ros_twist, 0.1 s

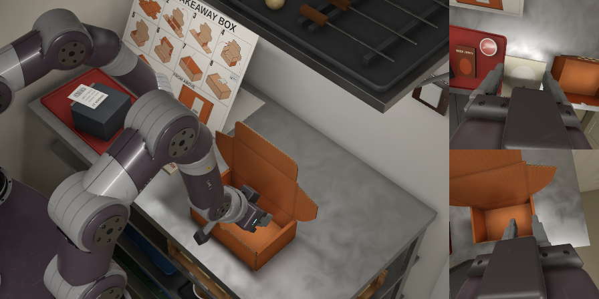R 467 -199 160, 61 -1 -79, 0 -100 1, 33. L 518 91 118, 29 0 -96, -1 -100 0, 84. Base. Camera -168 -742 1311, 46 47 -75, 71 -70 0

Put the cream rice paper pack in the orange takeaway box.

right_twist: {linear: {x: 0.000, y: 0.000, z: 0.000}, angular: {x: 0.00, y: 0.00, z: 0.00}}
right_gripper: {position: 0.033}
left_twist: {linear: {x: 0.001, y: -0.148, z: -0.014}, angular: {x: 0.00, y: 0.00, z: 0.00}}
left_gripper: {position: 0.081}
cmd_vel: {linear: {x: 0.000, y: 0.000}, angular: {z: 0.00}}
